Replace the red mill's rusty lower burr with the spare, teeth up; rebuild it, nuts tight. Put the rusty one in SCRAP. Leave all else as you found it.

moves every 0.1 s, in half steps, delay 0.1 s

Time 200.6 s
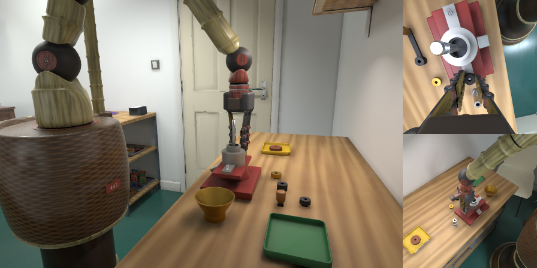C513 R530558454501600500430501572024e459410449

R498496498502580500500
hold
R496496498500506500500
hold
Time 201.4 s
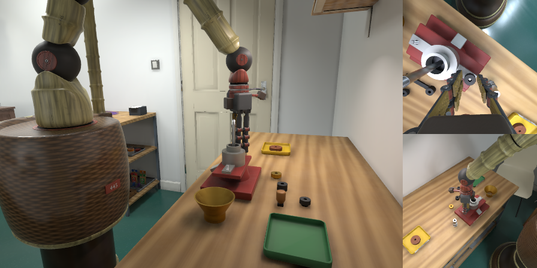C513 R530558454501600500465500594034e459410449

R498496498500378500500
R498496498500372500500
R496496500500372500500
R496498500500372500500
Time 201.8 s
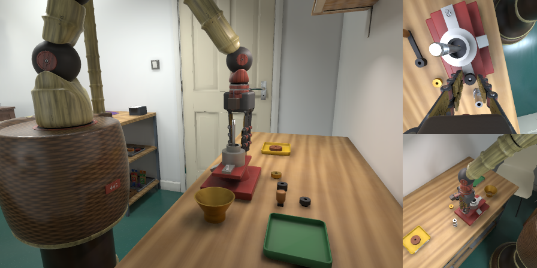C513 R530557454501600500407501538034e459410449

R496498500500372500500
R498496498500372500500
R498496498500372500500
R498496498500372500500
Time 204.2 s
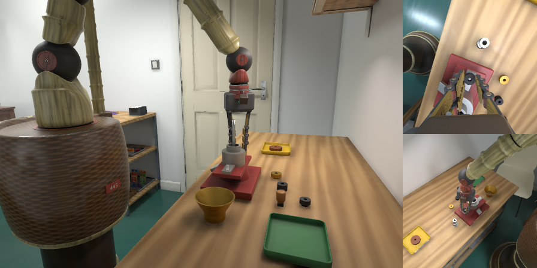C513 R530558454501600500600499508024e459410449

R496496498500600500500
R496496498500628502500
R496496500500630500500
R496496500500630500500
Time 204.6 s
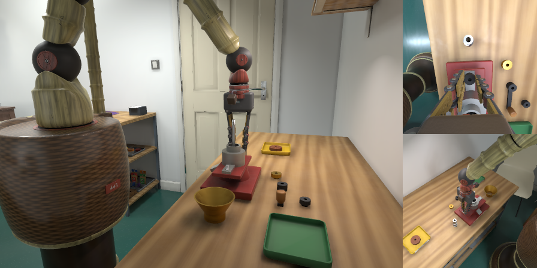C513 R530558454501600500584499446024e459410449

R496496500502630500500
R496496498502630500500
R496496498502628500500
R496496498502628500500
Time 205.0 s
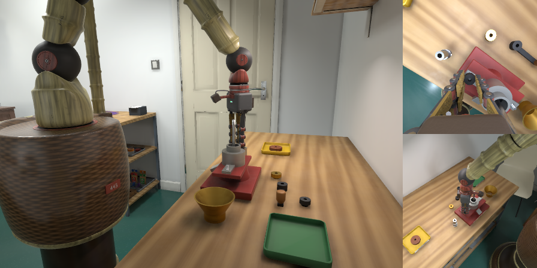C513 R530558454501600500498500400024e459410449

R496496500502628500500
R496496500502630500500
R498496498502630500500
R498496498500628500500
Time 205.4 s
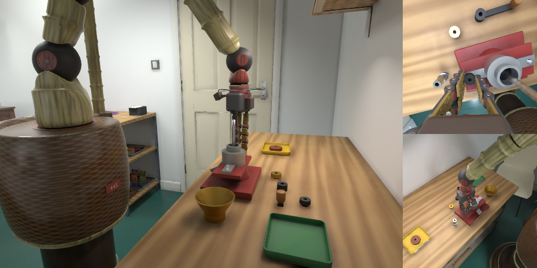C513 R530558454500600500428500431024e459410449

R498496498500628500500
R498496498500628498500
R498496498500628500500
R498496498500628500500
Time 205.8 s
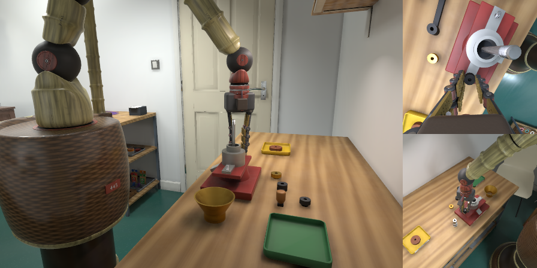C513 R530558454500600500401500513024e460410449

R496496498500630500500
R496496498500630500500
R496496498500620500510
R496496498500578500500
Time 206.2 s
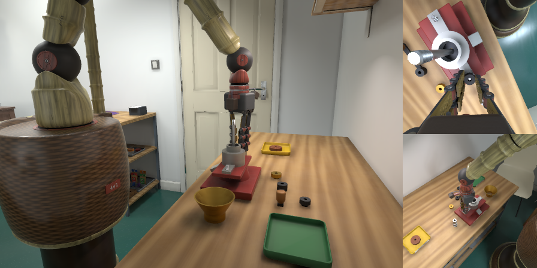C513 R530558454501600500457500590024e459410448

R496496498500532500500
hold
hold
hold
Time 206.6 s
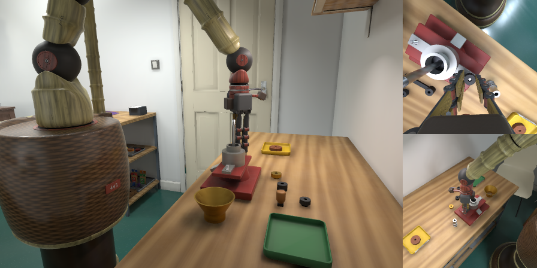C513 R530558454500600500470500596032e459410448

R498496500500492500500
R498496500500450500500
R498496500500404500500
R498496500500378500500
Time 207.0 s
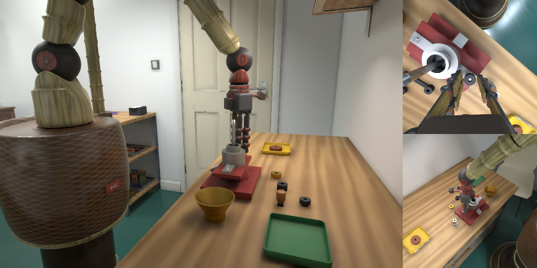C513 R530558454500600500450500587034e459410448

R498498500500372498500
R498498498500372498500
R496496498500372500500
R498494498500372500500
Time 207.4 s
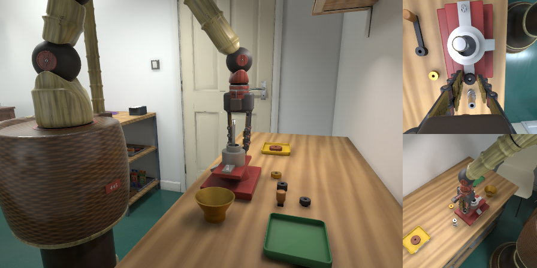C513 R530558454501600500401501516034e459410449

R498496500500372500500
R496498500500372500500
R496498500500372500500
R498496498500372500500
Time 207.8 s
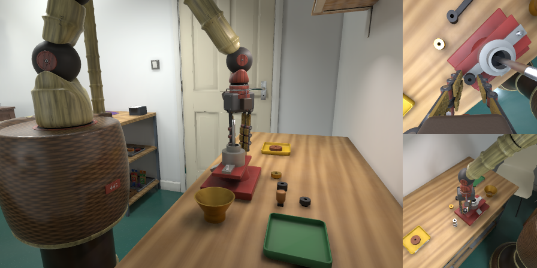C513 R530558454500600500426500433034e459410449

R498496498500372500500
R498496498500372500500
R496496500500372500500
R498496500500372500500
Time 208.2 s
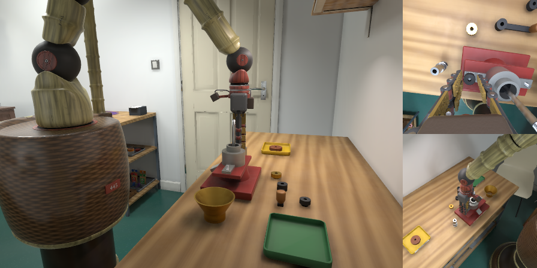C513 R530558454500600500506500400034e459410449

R498496500500372500500
R498496498500372500500
R496496498500372500500
R496496500500372498500
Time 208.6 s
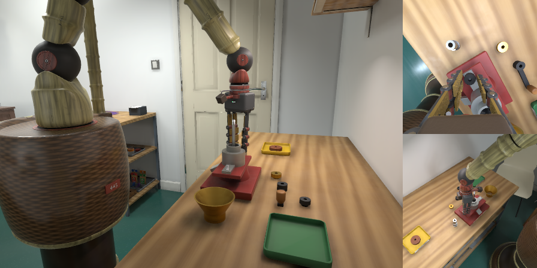C513 R530558454500600500581500442034e459410449

R496498500500372498500
R498496500500372500500
R498496498500372500500
R500496500500374500500
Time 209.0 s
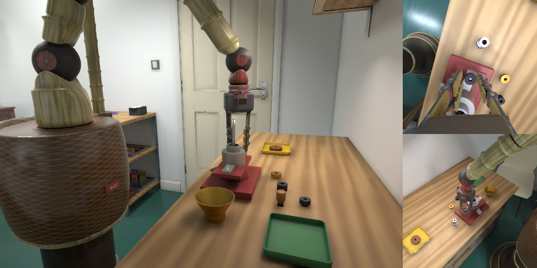C513 R530558454500600500596500527034e459410449

R496498500500382500480
R498496500500422500500
R496496498500466500500
hold
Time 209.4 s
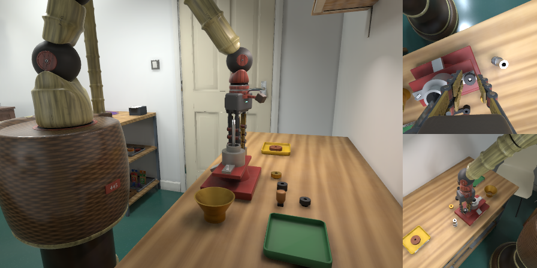C513 R530558454500600500558500582030e459410449

hold
hold
hold
hold
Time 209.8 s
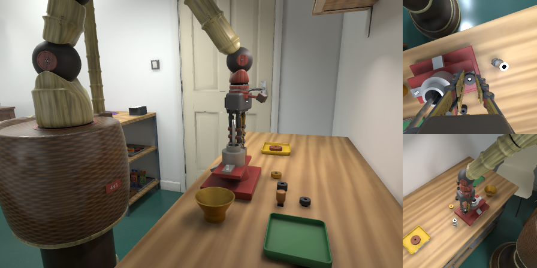C513 R530558454500600500557500582025e459410449

hold
hold
R496496498500550500500
R496496498500600500500
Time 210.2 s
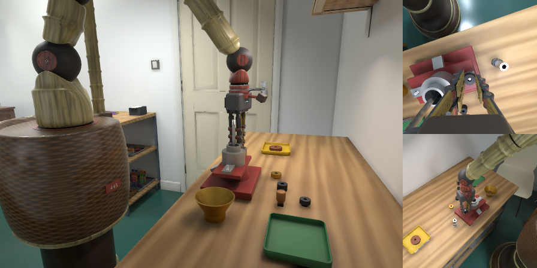C513 R530558454500600500559500581024e459410449

R496496498500628500500
R496496498500630500500
R496496498500630500500
R496496498500630500500
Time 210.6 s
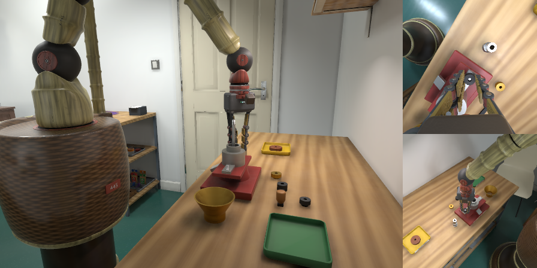C513 R530558454500600500600500508024e459410449

R496496498500630500500
R496496498500630500500
R496496498500630500500
R496496498500630500500
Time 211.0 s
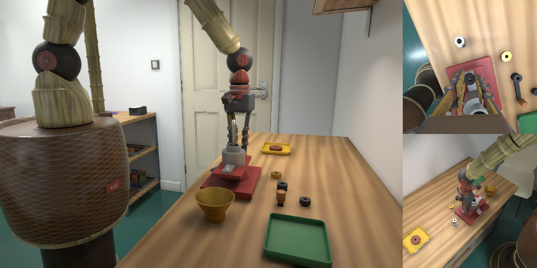C513 R530558454500600500569500428024e459410448

R496496500500630500500
R496496500500630500500
R496496500500628500500
R496496500500628500500
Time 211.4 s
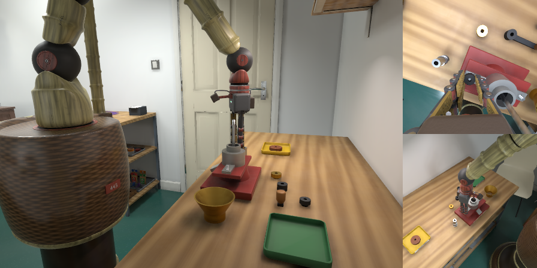C513 R530558454501600500486500401024e459410449

R496496500500628500500
R496496500500628500500
R496496500500628500500
R498496500500628500500
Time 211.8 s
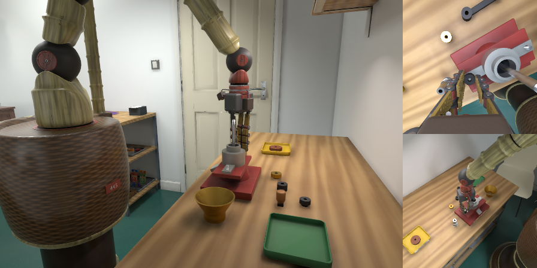C513 R530558454501600500414501449024e459410449

R498496500500628500500
R498496498500628500500
R498496498500628500500
R498496498500630500500
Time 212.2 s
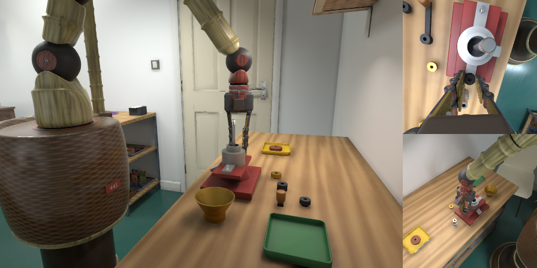C513 R530558454501600500406501534025e459410449

R496498498500632500500
R496498498500624498500
R496498498500582498500
hold
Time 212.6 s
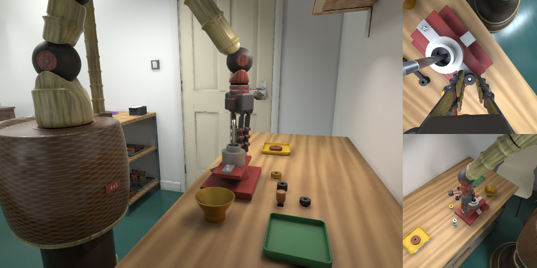C513 R530558454501600500467500594025e459410449

hold
hold
R496496498500502500510
hold
hold
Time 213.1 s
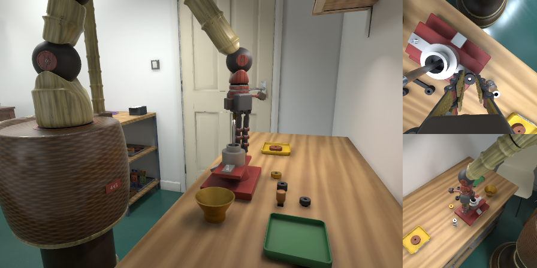C513 R530558454501600500469500595025e459410449

hold
hold
R496496498
R498486500
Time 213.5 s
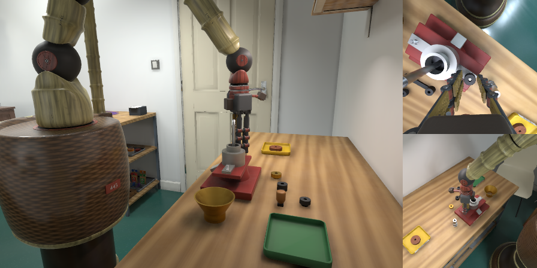C513 R530558454501600500470500595035e459410449

R498470500
R498452500
R496444498
R502450490500490500504
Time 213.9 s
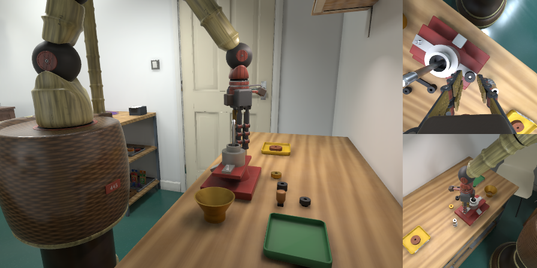C513 R530551454501600500470500595035e455406448

R515464476500470500500
R531480453500442502500
R548490429500416502500
R560496411500398500500
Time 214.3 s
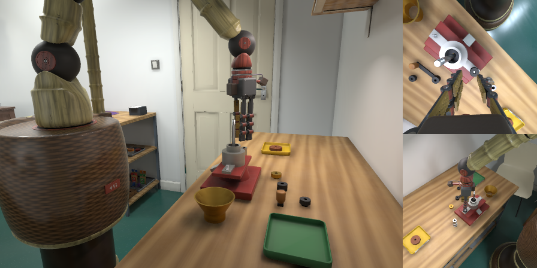C513 R534546448500600500445500584035e457406444

R560502407500392498500
R558508407500390498500
R558510409500390498500
R558516409498390498500
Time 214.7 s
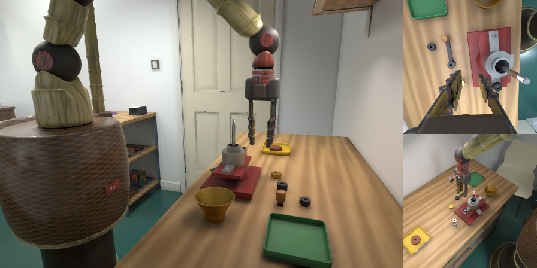C513 R547547429500600501403500524039e466413435

R560524409498390498500
R558534411498390498500
R554544415498390498500
R546552429498394498500
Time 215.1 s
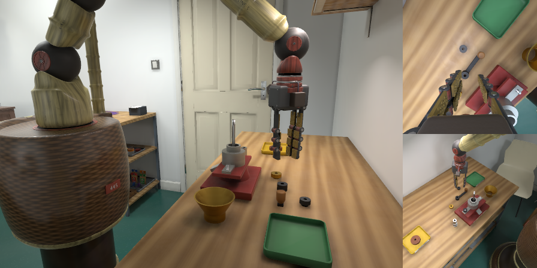C513 R560553411500600501414500450039e476425426

R535560445500404498500
R521556466500424498500
R508542482498450498500
R500522496498472498500
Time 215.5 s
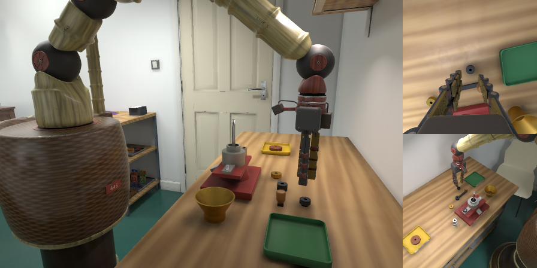C513 R567565401500600501458501409039e482436421

hold
R496498502500496498500
hold
hold
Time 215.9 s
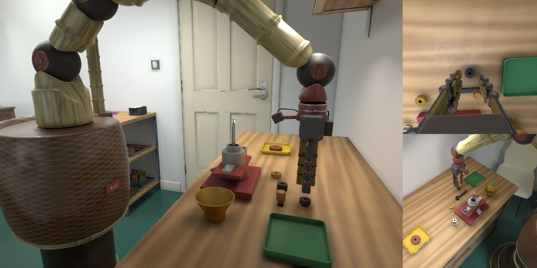C513 R567567401501600500466500406039e482437421

hold
hold
hold
R496496500
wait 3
R498516500
R498534500
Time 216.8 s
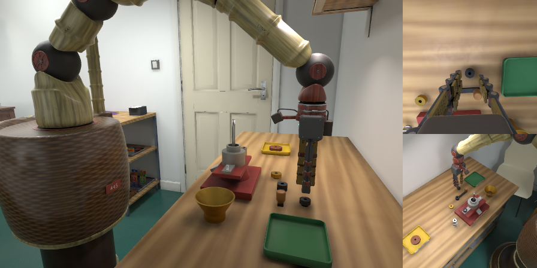C513 R567568401501600500466500406039e482437421

R498546500
R500538498500500498476
R498524500
R496508500
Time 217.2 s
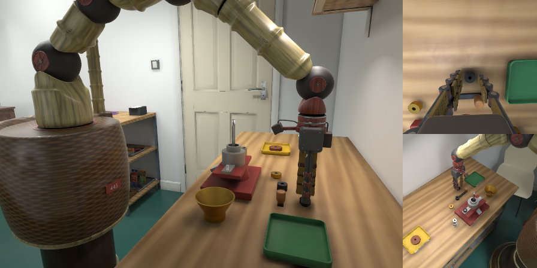C513 R567577401500600500466500406039e485443420

hold
hold
hold
hold
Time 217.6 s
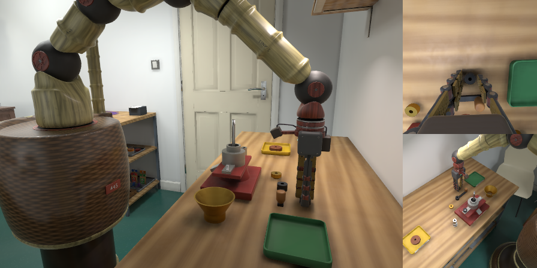C513 R567577401501600500466501406028e485443420

hold
hold
hold
R496480500500480500500
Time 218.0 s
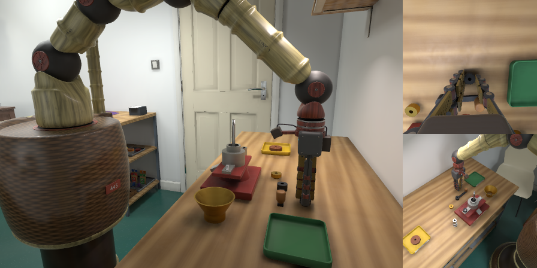C513 R567577401501600500466501406025e485443420

R492464502500454500500
R482444506500428500500
R468438509500410500500
R456436513500402500500
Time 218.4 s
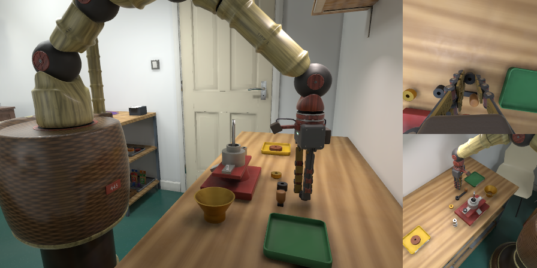C513 R565570402501600500501500400024e481435422

R448442517500400502500
R444450519500400502500
R444454519500398502500
R438460521500398502500
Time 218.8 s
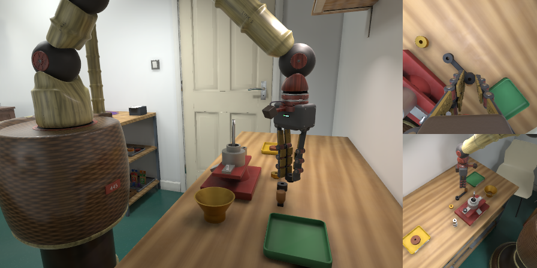C513 R555559406501600500566499424024e472423424

R435462523500400500500
R433466523500400500500
R431468522500400502500
R431472522500398502500
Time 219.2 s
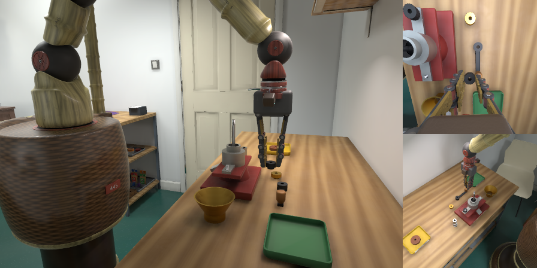C513 R542553410501600500599499485024e462413428

R431474524500398502500
R429478524500400502500
R431480524500400500500
R431488522502404500500
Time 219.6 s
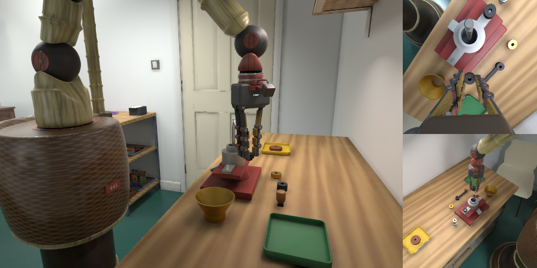C513 R529548415501600499585500553024e452405431

R438494521502412502500
R454504513500434502500
R474514507500458502500
R488524504500480500500
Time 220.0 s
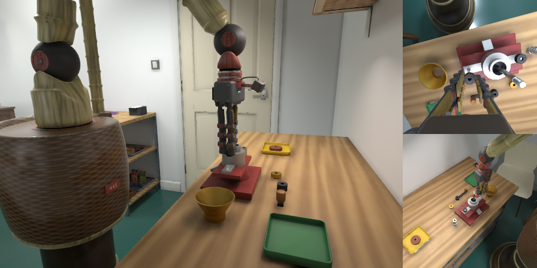C513 R518548419501600500545500589024e448402432

R496524500
R496514500
hold
R496496500
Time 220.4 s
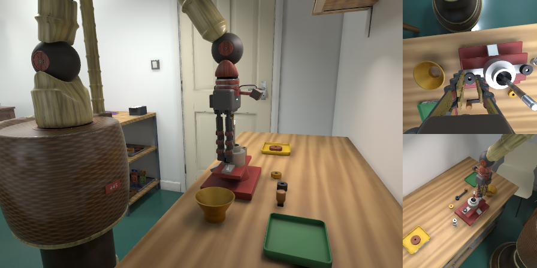C513 R517553419501600500540500592024e449404432

hold
hold
hold
R498502498
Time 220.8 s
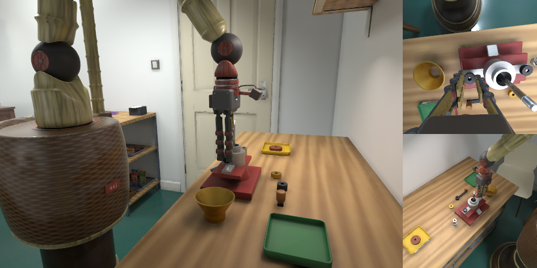C513 R517553419501600500540500592024e449404432

R498506496
R498510496
R498512498
R498514500
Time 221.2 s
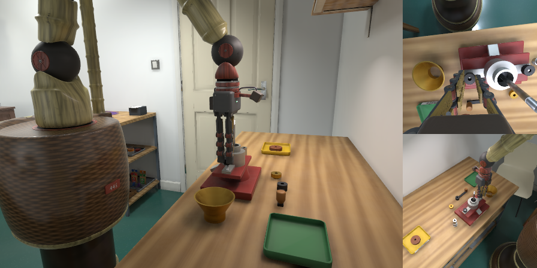C513 R517555419501600500540500592024e451405431

R498514500
R498508500
hold
hold
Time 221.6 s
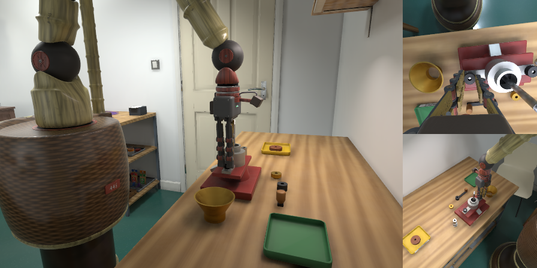C513 R518557419501600500540500592024e452406431

R498500500502550500500
R496500498502600500500
R496502498500628500500
R496502498500630500500
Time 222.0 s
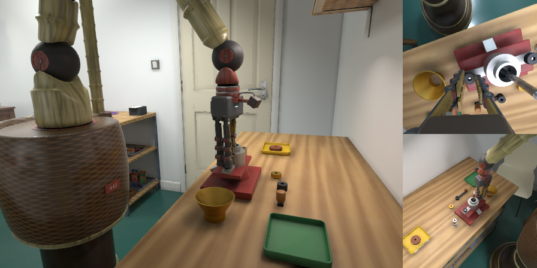C513 R518557419501600500575500566024e452406431

R496502500500630500500
R496502500500630500500
R496502500500630500500
R496502500500630500500
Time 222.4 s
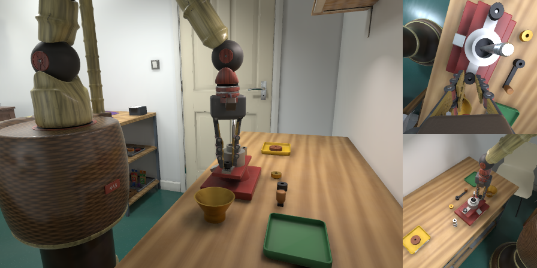C513 R517557419500600500599500483024e452406431

R496502500500630500500
R496502500500630500500
R496502500500630498500
R496502502500630498500
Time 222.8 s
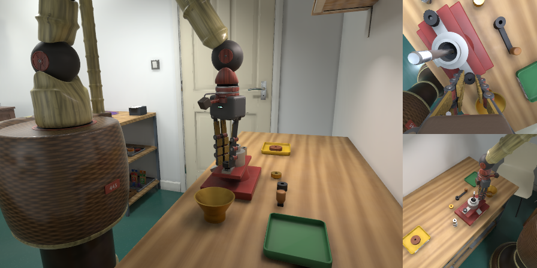C513 R517557419500600500548500412024e452406431

R496502502500630500500
R496502502500630500500
R496502502500630500500
R498502502500630500500
